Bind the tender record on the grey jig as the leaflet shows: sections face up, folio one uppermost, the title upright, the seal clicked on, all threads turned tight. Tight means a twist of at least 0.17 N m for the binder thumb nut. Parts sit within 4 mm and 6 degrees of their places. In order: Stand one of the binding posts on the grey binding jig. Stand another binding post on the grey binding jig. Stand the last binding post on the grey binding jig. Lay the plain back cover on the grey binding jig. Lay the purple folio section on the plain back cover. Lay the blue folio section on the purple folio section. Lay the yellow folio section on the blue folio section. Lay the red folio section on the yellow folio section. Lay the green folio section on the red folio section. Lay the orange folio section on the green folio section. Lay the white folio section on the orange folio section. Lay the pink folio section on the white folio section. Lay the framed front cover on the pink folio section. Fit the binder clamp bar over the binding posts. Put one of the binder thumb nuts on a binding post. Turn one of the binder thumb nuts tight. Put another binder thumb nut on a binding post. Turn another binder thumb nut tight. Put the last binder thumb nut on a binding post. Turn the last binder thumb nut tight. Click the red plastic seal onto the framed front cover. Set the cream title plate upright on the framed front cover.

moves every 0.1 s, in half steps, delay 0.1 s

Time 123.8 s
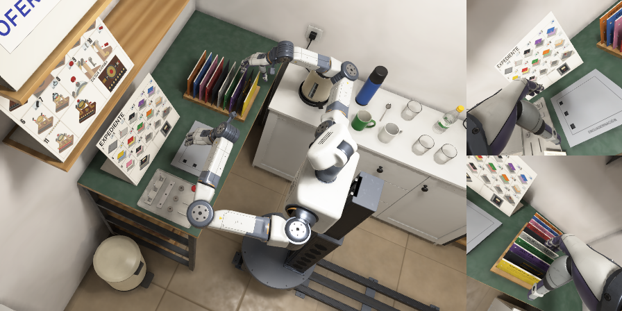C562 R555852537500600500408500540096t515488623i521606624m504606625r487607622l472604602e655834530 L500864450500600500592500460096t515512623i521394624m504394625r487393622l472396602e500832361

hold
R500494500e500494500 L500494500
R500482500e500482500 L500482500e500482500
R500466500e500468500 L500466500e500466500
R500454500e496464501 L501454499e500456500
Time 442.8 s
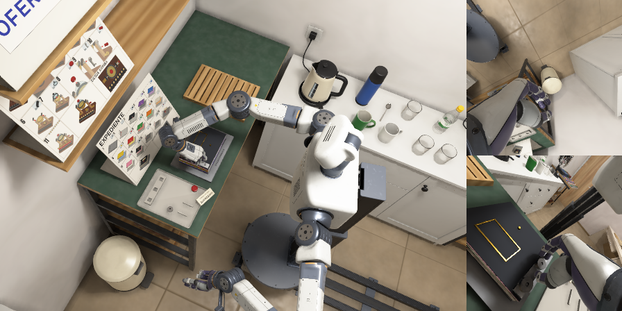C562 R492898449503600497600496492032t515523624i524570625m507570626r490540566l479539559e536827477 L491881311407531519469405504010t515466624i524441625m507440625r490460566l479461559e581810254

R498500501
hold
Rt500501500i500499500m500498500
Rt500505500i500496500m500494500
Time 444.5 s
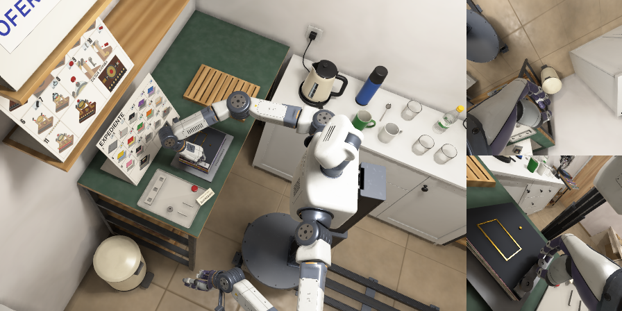C562 R492898449503600498600497491016t515531624i524562625m506561625r490540561l479539555e536827477 L491881311407531519469405504010t515466624i524441625m507440625r490460566l479461559e581810254

R501502502500546500500t501517494m500490496l500501498
R503502501501582502500t501516495i498493498r500501498l500501498e528506564
R504502503499604503500t502517495i498492498m499490496
R502502504498610501500t502520493i498491497m499489495r499501498l500501499e556500599
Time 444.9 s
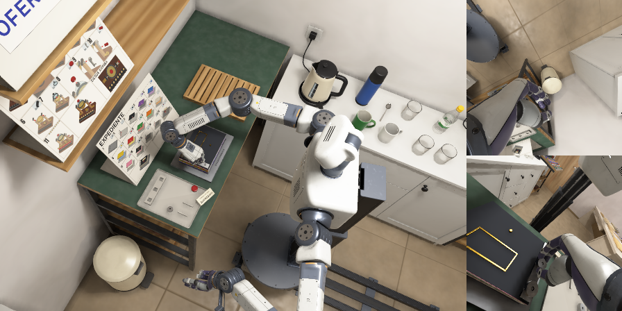C562 R492898449502600498591497458016t515531624i524562625m507562625r491540558l479540552e539828484 L491881311407531519469405504010t515466624i524441625m507440625r490460566l479461559e581810254

R501502502498610501500t503523492i498490497m499488495r499501499
R503502501498612501500l500501499
R503502501499612503500t504523492m499487495r500502499e578488589
R503502501499610503500
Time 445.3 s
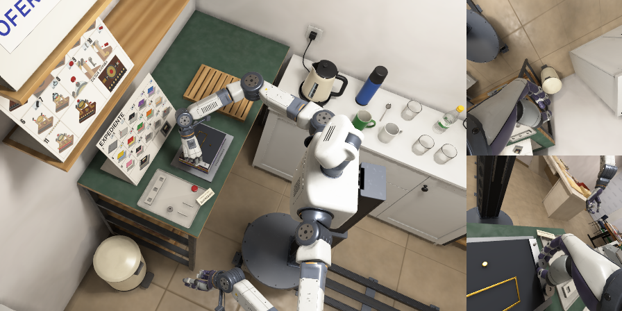C562 R492898449498600498520498402016t513531624i523561625m506562625r490542557l478541551e556827509 L491881311407531519469405504010t515466624i524441625m507440625r490460566l479461559e581810254

R503502501498594501500e550462550
R503502501498572501500t505521493m500488495
R502502499499556503500t505520493i499491497
R502502499501550502500t505518494i499492497m500489495e504450507
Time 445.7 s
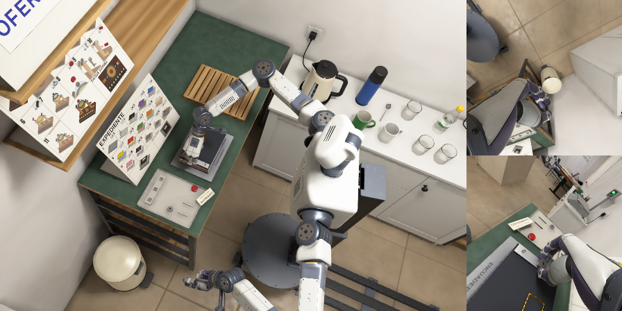C562 R492898449497600499463498407016t513531624i523561625m505562626r490543556l478542551e563821516 L491880311407531519470405504010t515466624i524441625m507440625r490460566l479461559e581810254

R503502501500548500500
R503502501500544500500t505517495i498493498m500490496e482432485
R503502501500538500500
R504502498500536500500t505518494m500489495
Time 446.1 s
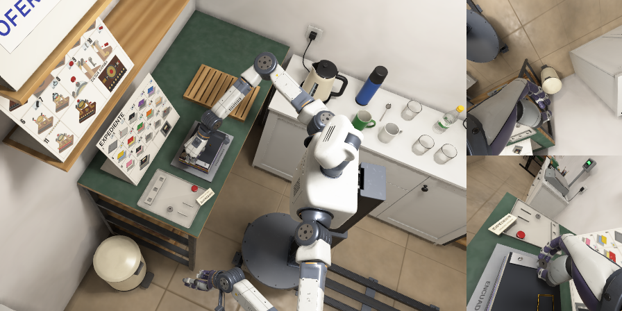C562 R492898449495600500433497426016t513531624i524561625m505562626r490543556l478542551e562809515 L491881311407531519469405504010t515466624i524441625m507440625r490460566l479461559e581811254

R504502498500536500500t506517494
R503502501500536500500
R503502501502536499500
R502504499502554499500t506518494i499491497m500488495
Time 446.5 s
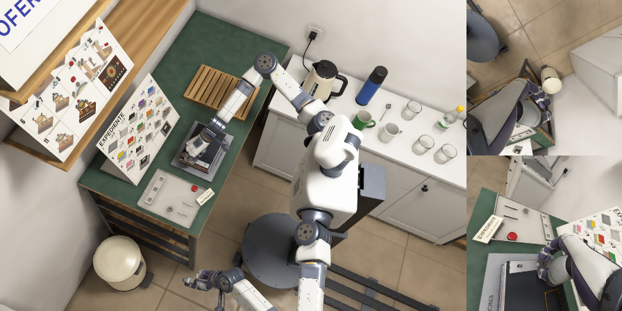C562 R493898449496600501414497449016t513532624i524562625m506563626r490543556l478542551e564813517 L491881311407531519469405504010t515466624i524441625m507440625r490460566l479461559e581811254

R502504499503578501500t506518494e490552490
R502502499501598502500t507519494i498491497
R501502497501608502500t507518494m500487495e448542451
R501502497503612501500
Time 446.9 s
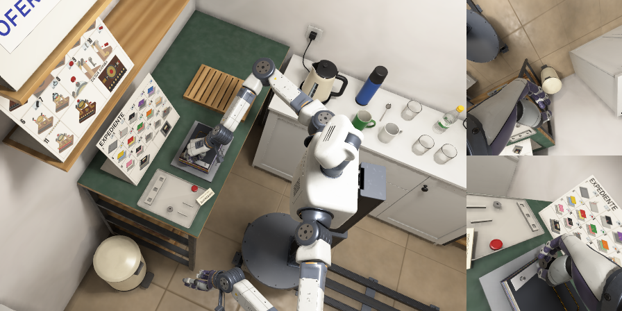C562 R492898449496600503400496496016t513532624i524562625m506563626r490543556l478542551e561821514 L491880311407531519469405504010t515466624i524441625m507440625r490460566l479461559e581810254

R501502497502612499500e433536423
R501502497502614499500
R499502498502612499500e445538416
R501504497502608499500e451524418
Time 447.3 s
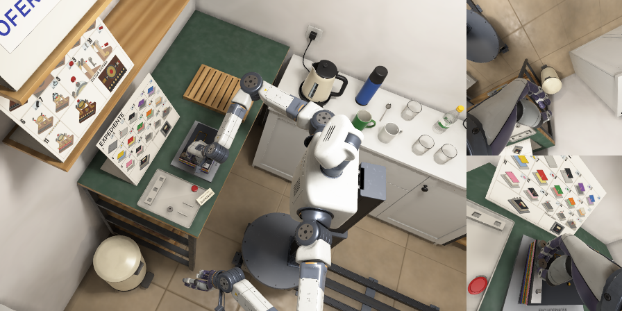C562 R492898449499600504438496578016t513531624i524562625m507562626r490543556l478542551e546831495 L491881311407531519469405504010t515466624i524441625m507440625r490460566l479461559e581810254

R501502497502596499500t509518494m499488495e455496426
R501502497501572497500e466480446
R501502497501536497500
R501500497501512497500
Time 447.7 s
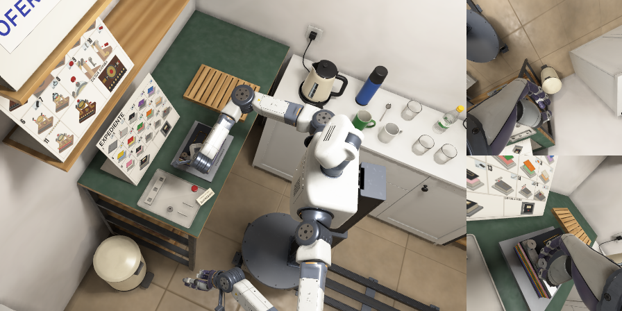C562 R492898449502600504493496600016t512532623i524562625m507562626r490543556l478542551e540829485 L491881311407531519469405504010t515466624i524441625m507440625r490460566l479461559e581810254

Rt511517495m498488495
R501502497
Rt506510497i499495498m499494497
Rt500501500i500499500m501500500
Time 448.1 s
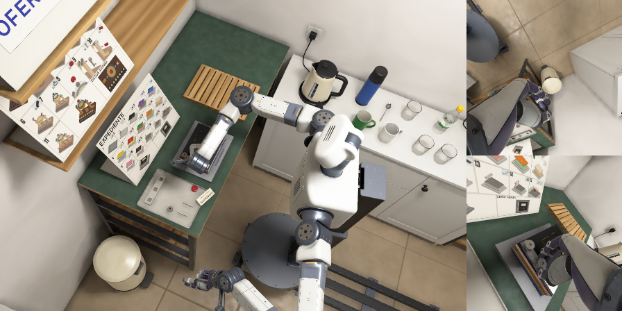C562 R492898449502600504495496600016t513531624i524562625m506562626r490543556l478542551e539829484 L491880311407531519469405504010t515466624i524441625m507440625r490460566l479461559e581810254

Rt499498500i500502500m501502500
Rt499496500i500503500m501504500
R499502498500500500500t501492500i500506500m501508500r500499502l500499501
Rt502494500i500507500m500508499r500497503l500499503
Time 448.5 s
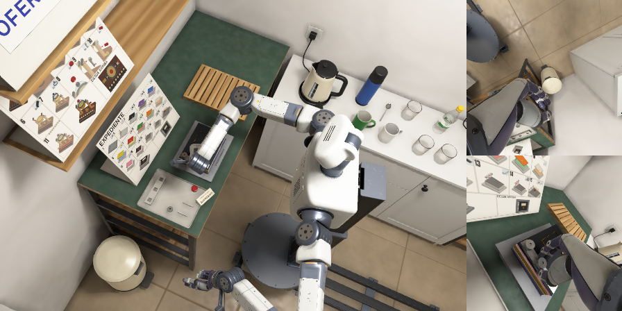C562 R492898448503600504495496600023t512529624i524566625m507566626r490543556l478542551e539830484 L491881311407531519469405504010t515466624i524441625m507440625r490460566l479461559e581810254

Ri500504500m499504500r500498506l501498506
Rt502499501i500501500m499500500r500500505
R501498502500492500500r500500503
R501498502500474500500r500500502l500500502
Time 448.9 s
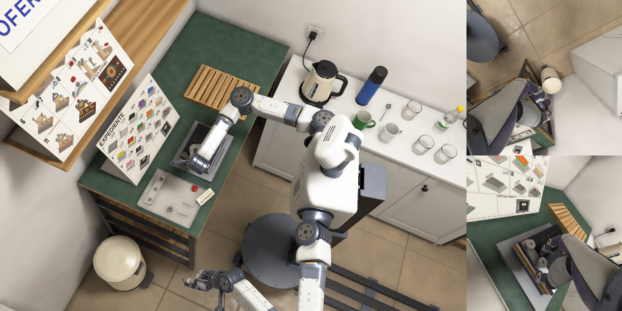C562 R492898448502600504494496600033t514523624i524571625m506571626r490541562l479539556e539829485 L491881311407531519469405504010t515466624i524441625m507440625r490460566l479461559e581810254

R501498502500446500500r500500502l500500502e510472531
R503498501500414500500r500500502
R503498501500392500500r500500502l500500502
R503498501499384498500e551460581
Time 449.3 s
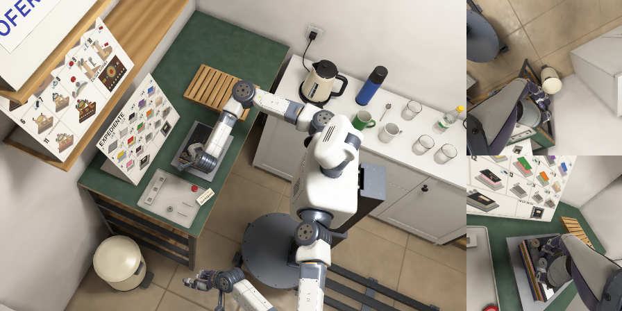C562 R492898448501600505457495590033t515523625i524571625m506571626r490541564l479539558e542825491 L491881311407531519469405504010t515466624i524441625m507440625r490460566l479461559e581811254

R504498503499382498500r500499501e559458579
R504500503500384500500 Le500502500
R503502501500384500500e565464569
R501500502499386498500
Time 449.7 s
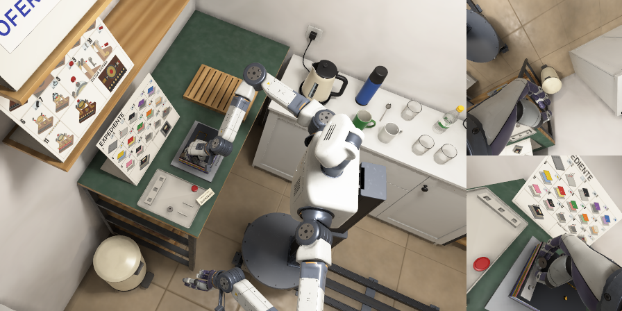C562 R493898448497600505401496514032t515524625i524571625m506571626r490540566l478539560e557815511 L491881311407531519469405504010t515466624i524441625m507440625r490460566l479461559e581811254

R500500504497402499500e533448527
R497498504496442502500
R496498502498472501500
R499500498499484498500
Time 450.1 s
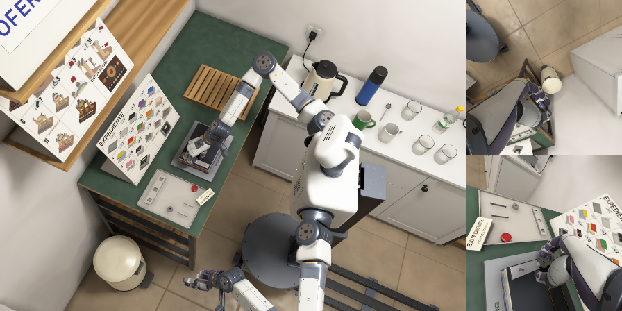C562 R493898449495600502409497458032t515524625i524571625m506571626r490540566l478539560e561808514 L491880311407531519469405504010t515466624i524441625m507440625r490460566l479461559e581810254

R498498501499486498500
R498500501500486500500
R498500501498484501500
R500502500500484500500
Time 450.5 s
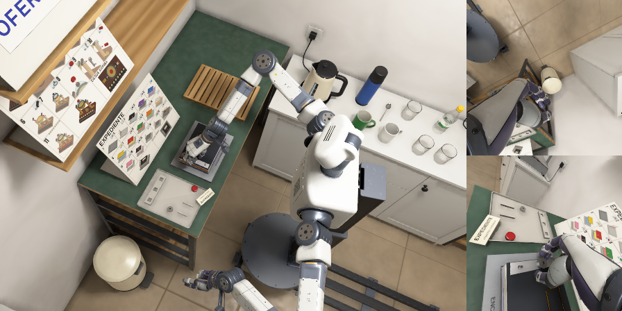C562 R493898449495600502415497447032t515524625i524571625m506571626r490540566l478539560e560804513 L491881311407531519469405504010t515466624i524441625m507440625r490460566l479461559e581810254

R498500501500486500500
R502500499499486498500
R500498500500484500500
R501500502500484500500e485470476
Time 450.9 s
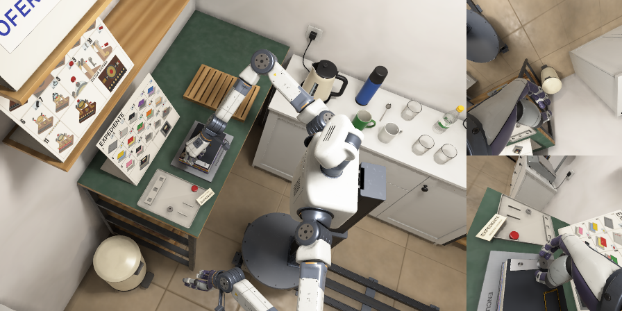C562 R493898449495600501423497437032t515524625i524571625m506571626r490540566l478539560e556796508 L491881311407531519469405504010t515466624i524441625m507440625r490460566l479461559e581810254

R503500501499484498500e488484482
R497500499500486500500
R495500498501486502500
R499500498500482500500
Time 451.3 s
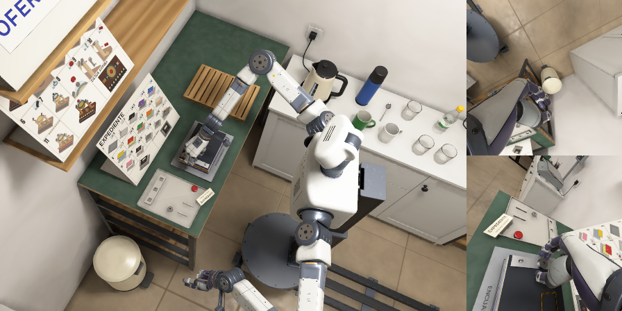C562 R493898449495600500429497430032t515524625i524571625m506571626r490540566l478539560e555794506 L491881311407531519469405504010t515466624i524441625m507440625r490460566l479461559e581810254

R502502504499468498500
R500500504500456500500e536602542
R500500504500452500500e522592520
R501498502500462500500
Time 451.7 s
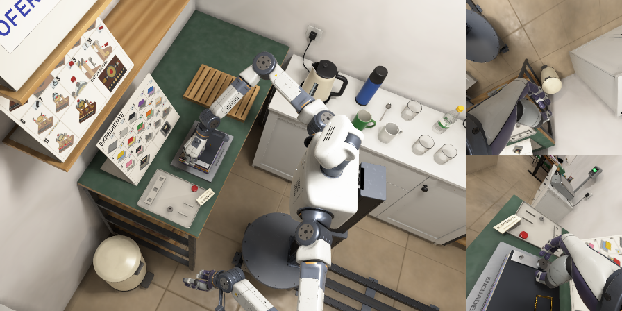C562 R493898449496600499450497413032t515524625i524571625m506571626r490540566l478539560e563816516 L491881311407531519469405504010t515466624i524441625m507440625r490460566l479461559e581811254

R500500500500480500500
hold
hold
R500500500
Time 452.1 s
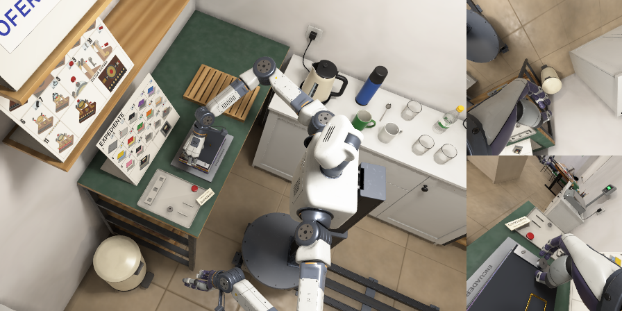C562 R493898449496600499462497407032t515524625i524571625m506571626r490540566l478539560e563819516 L491881311407531519469405504010t515466624i524441625m507440625r490460566l479461559e581811254

Rt500506500i500495500m500494500
R499500498
Rt500506500i500494500m500494500
R499500498t500505500i500494500m500499500
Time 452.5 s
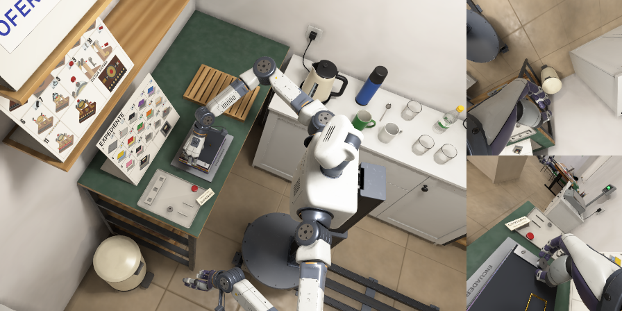C562 R493898449496600499462497407023t515529625i524566625m506566626r490540566l478539560e563819516 L491881311407531519469405504010t515466624i524441625m507440625r490460566l479461559e581811254

Rt500506498i499497499m500496498
R500502500t502517494i498493497m499491496r500500498l501500497
R500502500500512500500t502518494m499490496r500500497
R499500498500528500500t502519494i499492498m499489496r500500497
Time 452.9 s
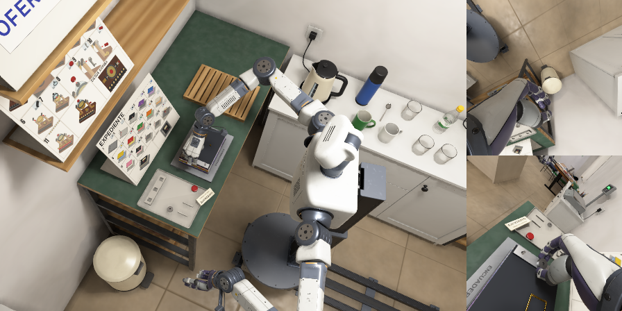C562 R493898449496600499461497408017t515531624i523562625m506564625r490540565l479539558e563818516 L491881311407531519469405504010t515466624i524441625m507440625r490460566l479461559e581811254

R499500498500538500500t503524491i499490497m500487495r500500497l501500497
R499500498500542500500t505528488i498488496m500486494r500500497e492440493
R499500498501542502500t506530486i498488495m500485493r500500497l500500498e481436483
R499500498500538500500t508530487r500500497l500500498
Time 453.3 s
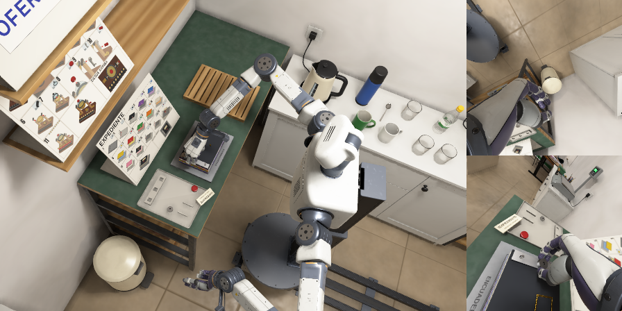C562 R493898449496600500437498422015t511532623i524561624m506564625r490540561l479539555e561808514 L491880311407531519470405504010t515466624i524441625m507440625r490460566l479461559e581810254

R499500498499536498500t509527488i498490496l500500498e505500504
R497500499499538498500t511526489i497492497m499485493r500501498l500501498
R498498501500538500500t512524491i498494498m499486494
R498498501501538502500t512523491m499487494r500501499l500501499
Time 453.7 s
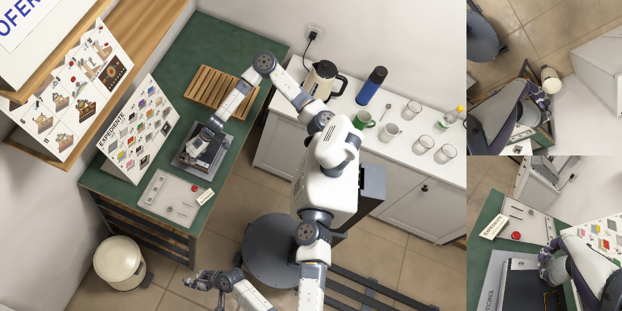C562 R493898448497600501421498439015t509532623i524560624m507564625r491540558l479540553e562809515 L491880311407531519470405504010t515466624i524441625m507440625r490460566l479461559e581810254

R498500501500542500500t512523492r499501499l500501499
R500500500500564500500m499487495e494538494
R499500498500586500500t511523492r500501499l500501499
R497500499500602500500
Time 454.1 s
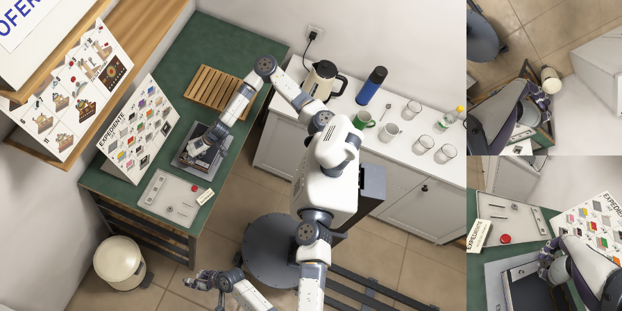C562 R493898448497600502405498470016t512532623i524561624m506564625r490541557l478541551e563817516 L491881311407531519469405504010t515466624i524441625m507440625r490460566l479461559e581810254

R497500499500608500500e446538447
R497500504500614500500t504518493m499485494r499502499
R498502505502612499500t500515494m499484492e438532424
R505502509501612497500t495515494i499495499m499485494
